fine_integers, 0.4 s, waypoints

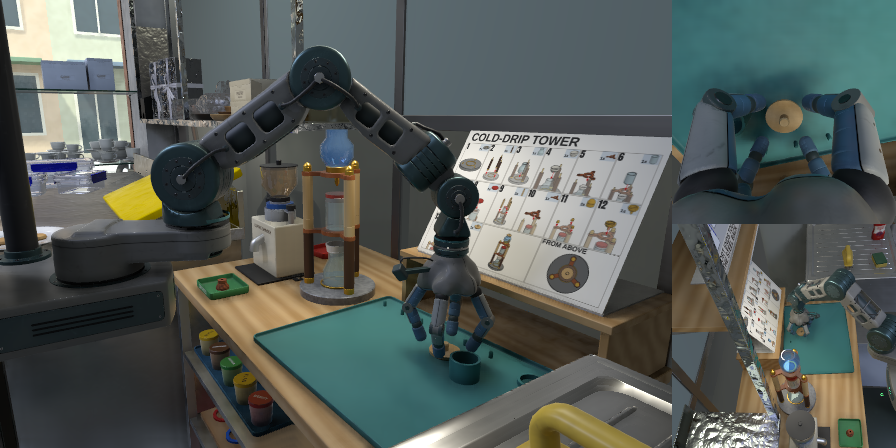R 584 -294 799, 0 0 -100, 84 55 0, 71, tips 0 -45 157, 45 0 157, 0 45 158, -45 0 158. Base. Camera 19 -871 1192, 49 84 -23, 86 -50 0
58412,-29446,79939,-14948,-27591,14,7129,0,-4498,15742,4475,0,15745,0,4531,15803,-4507,0,15775,0,0,0

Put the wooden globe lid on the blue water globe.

58440,-29460,77973,-14960,-27607,18,4752,0,-3253,15742,3243,0,15745,0,3191,15803,-3207,0,15775,2,3,-3
